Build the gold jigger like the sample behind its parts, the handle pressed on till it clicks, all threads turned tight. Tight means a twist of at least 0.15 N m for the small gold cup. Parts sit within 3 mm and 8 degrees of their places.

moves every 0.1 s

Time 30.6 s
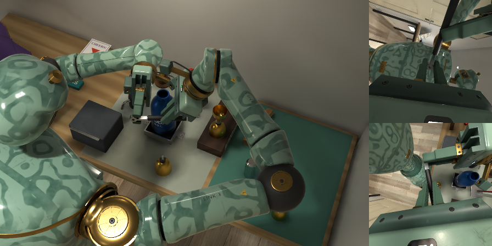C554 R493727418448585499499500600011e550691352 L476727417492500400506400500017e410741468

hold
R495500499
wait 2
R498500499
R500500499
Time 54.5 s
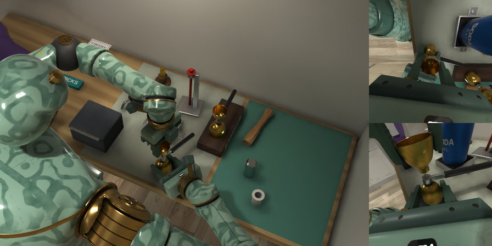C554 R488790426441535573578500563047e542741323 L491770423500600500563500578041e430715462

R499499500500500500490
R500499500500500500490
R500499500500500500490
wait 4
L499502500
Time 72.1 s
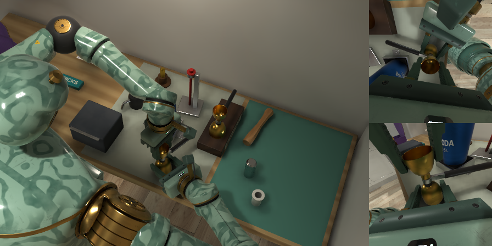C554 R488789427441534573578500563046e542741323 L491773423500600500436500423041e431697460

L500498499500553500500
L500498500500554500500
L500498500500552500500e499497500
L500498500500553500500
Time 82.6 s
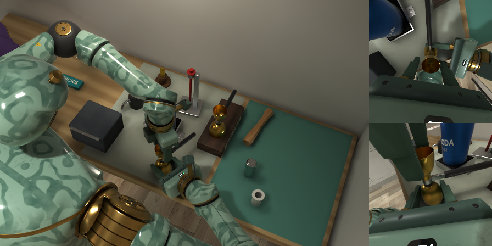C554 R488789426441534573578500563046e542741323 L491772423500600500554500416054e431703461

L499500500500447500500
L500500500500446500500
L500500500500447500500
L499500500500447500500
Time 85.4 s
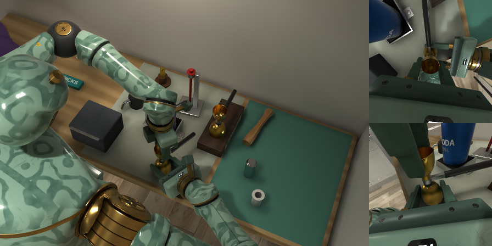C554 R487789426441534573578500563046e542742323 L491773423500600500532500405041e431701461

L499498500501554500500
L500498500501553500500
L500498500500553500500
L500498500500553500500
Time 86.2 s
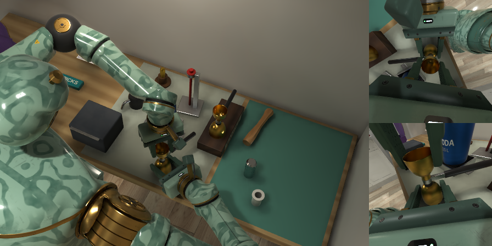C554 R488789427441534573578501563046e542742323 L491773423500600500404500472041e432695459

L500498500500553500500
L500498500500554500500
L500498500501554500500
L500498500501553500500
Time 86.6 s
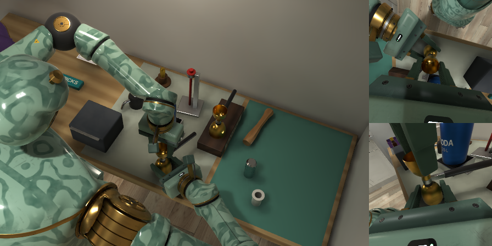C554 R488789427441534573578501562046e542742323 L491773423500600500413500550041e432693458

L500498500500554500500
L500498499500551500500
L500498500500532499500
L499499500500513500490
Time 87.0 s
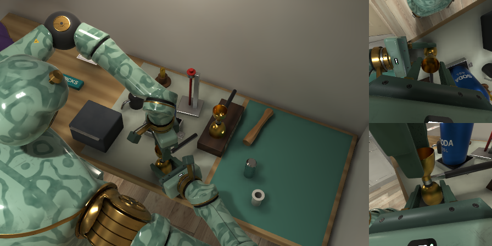C554 R488789427442534574579500562046e542742323 L491773423500600500459500591042e432691458

L499499500
hold
hold
hold
R500500499500499500524 L499499500500501500517
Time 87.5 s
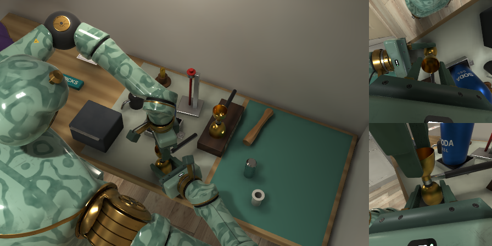C554 R488789427442534574578500562046e542742323 L491773423500600500464500593042e432691458

hold
R500500500
hold
R504497494 L500492499
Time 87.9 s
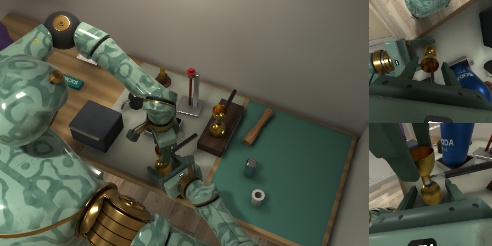C554 R488790427441534573578500563070e542742323 L491773423500600500464500593059e432691458

R513491482 L500478499
R520482473 L499463499
R523472470 L499454499
R519469475 L499456499
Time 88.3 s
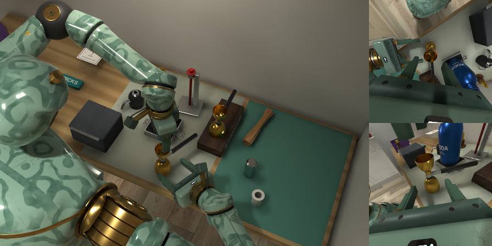C554 R497781415441534573578500562070e543733312 L491756423500600500464500593059e430683457

R513472484 L500467500500500500500
R507480492 L500480500
R502491497 L500492500
hold
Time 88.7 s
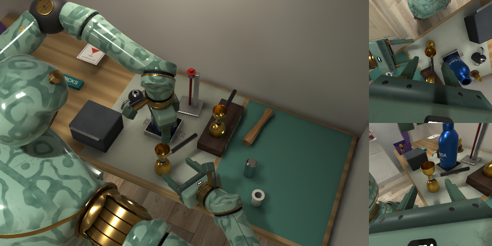C554 R499774412441534573578500563070e543724306 L491749423500600500464500593059e428677456

hold
hold
hold
hold
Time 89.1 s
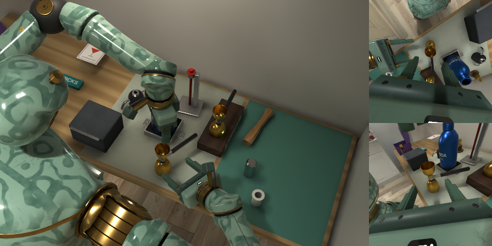C554 R499774412441534573578500563070e543725306 L491749423500600500464500593059e428677456

hold
hold
hold
hold
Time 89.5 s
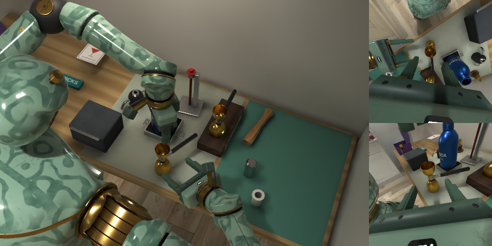C554 R499774412441534573578500563070e543725306 L491749423500600500464500593059e428677456

done
